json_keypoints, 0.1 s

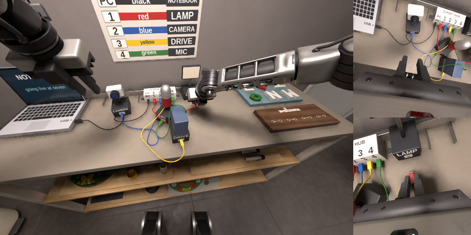R 591 -93 55, 57 9 -82, 15 -99 0, 11. L 395 237 247, 37 5 -93, 15 -99 1, 26. Base. Head 0 46. Camera 120 0 421, 70 0 -72, 0 -100 0
{"right": {"points": [522.8, -104.1, 153.1, 588.6, -77.9, 55.0, 593.5, -109.0, 55.0]}, "left": {"points": [350.6, 231.1, 357.9, 398.9, 214.7, 246.9, 391.8, 260.1, 246.6]}, "base": [0.0, 0.0, 0.000], "head": [0.001, 0.801]}

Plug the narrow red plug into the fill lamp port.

{"right": {"points": [522.9, -104.2, 153.0, 589.6, -83.7, 54.9, 592.7, -103.5, 54.9]}, "left": {"points": [338.0, 236.7, 360.9, 385.4, 220.6, 249.4, 378.3, 266.1, 249.3]}, "base": [-0.1, 0.0, 0.000], "head": [-0.002, 0.799]}
